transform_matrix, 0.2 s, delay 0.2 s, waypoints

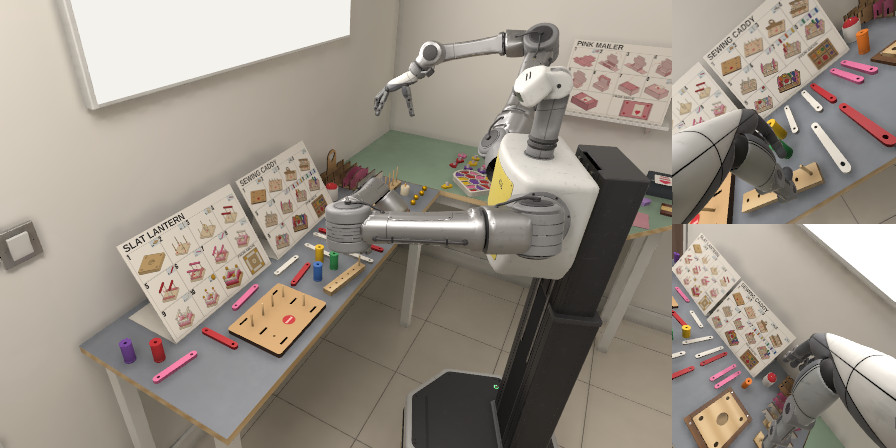R 413 -535 1216, 0 0 -100, 100 0 0, 104, tips 9 -10 133, 25 112 135, 7 113 135, -11 113 131. L 486 -127 883, 1 0 -100, -93 37 -1, 6, tips 17 -35 122, 18 -67 124, 7 -47 80, -11 -43 71. Base. Camera 384 1064 1720, 12 -84 -52, -99 -16 2
right matrix: 0.000 1.000 -0.003 0.413 1.000 0.000 0.002 -0.535 0.002 -0.003 -1.000 1.216; gripper: 0.104; thumb: 0.009 -0.010 0.133; index: 0.025 0.112 0.135; middle: 0.007 0.113 0.135; ring: -0.011 0.113 0.131
left matrix: -0.365 -0.931 0.009 0.486 -0.931 0.365 0.000 -0.127 -0.003 -0.009 -1.000 0.883; gripper: 0.006; thumb: 0.017 -0.035 0.122; index: 0.018 -0.067 0.124; middle: 0.007 -0.047 0.080; ring: -0.011 -0.043 0.071
base: 0.000 0.000 0.000

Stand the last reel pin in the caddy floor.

right matrix: 0.000 1.000 -0.001 0.413 1.000 0.000 0.001 -0.534 0.001 -0.001 -1.000 1.217
left matrix: -0.372 -0.928 0.003 0.480 -0.928 0.372 -0.003 -0.137 0.002 -0.004 -1.000 0.877; index: 0.019 -0.067 0.123; ring: -0.011 -0.044 0.070
